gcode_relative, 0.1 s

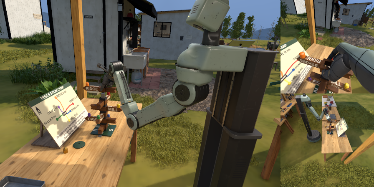R 511 -551 352, 49 -14 -86, -20 -98 4, 22, tips 19 32 148, 19 91 149, 8 54 76, -14 51 68. Base. Camera 341 668 740, -8 -94 -33, -100 7 5

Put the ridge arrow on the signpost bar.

G91 G1 X0.2 Y0.1 Z-5.7 A0.0 B0.0 C0.0 S6.3
